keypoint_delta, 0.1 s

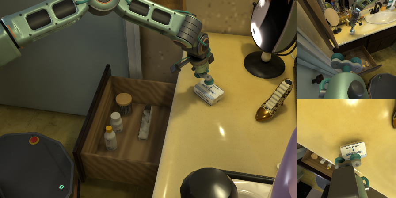R 162 968 979, 23 96 16, 63 -3 -77, 40. L -279 718 1256, 78 52 -34, -57 37 -73, 40. Camera 1803, -2 74 67, 100 3 0

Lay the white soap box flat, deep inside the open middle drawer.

R507501483501500500500500499 L500500500
